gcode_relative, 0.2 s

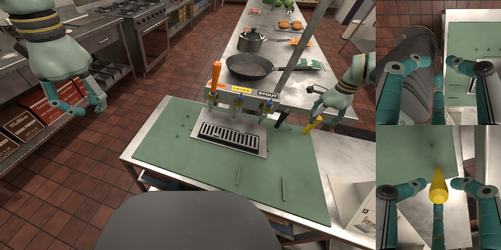R 560 -556 913, 0 0 -100, 42 -91 0, 44, tips 0 -30 147, 26 15 147, -26 14 146. L 375 228 1147, 0 0 -100, 98 17 0, 28, tips 0 22 147, 19 -11 146, -19 -11 146. Base. Head 0 48. Camera 105 -1 1382, 67 0 -75, 0 -100 0

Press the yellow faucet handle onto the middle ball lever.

T1 G91 G1 X0.0 Y0.0 Z0.0 A0.0 B0.0 C0.0 S43.6
T2 G91 G1 X0.0 Y0.0 Z0.0 A0.0 B0.0 C0.0 S27.3
